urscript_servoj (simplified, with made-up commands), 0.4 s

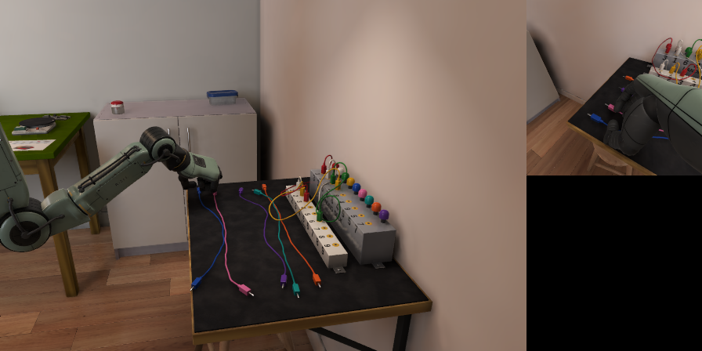R joints -17 2 117 16 -76 24, 541 253 38, -5 50 -86, 99 10 0, 9, tips 22 36 129, 24 77 131, 8 52 90, -14 48 80. Torso joints 538. Base. Camera 443 -872 529, 24 90 -38, 97 -25 0
servoj([-0.3016, 0.0364, 2.0436, 0.2868, -1.3207, 0.4209])
rq_move(235)
set_thumb([0.022, 0.036, 0.129])
set_index([0.024, 0.077, 0.131])
set_middle([0.008, 0.052, 0.090])
set_ring([-0.014, 0.048, 0.080])
set_torso([0.538])
set_base([0.000, 0.000, 0.0000])

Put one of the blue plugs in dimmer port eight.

servoj([-0.3949, 0.0422, 1.9569, 0.2259, -1.2193, 0.4841])
set_middle([0.008, 0.053, 0.089])
set_ring([-0.014, 0.048, 0.079])
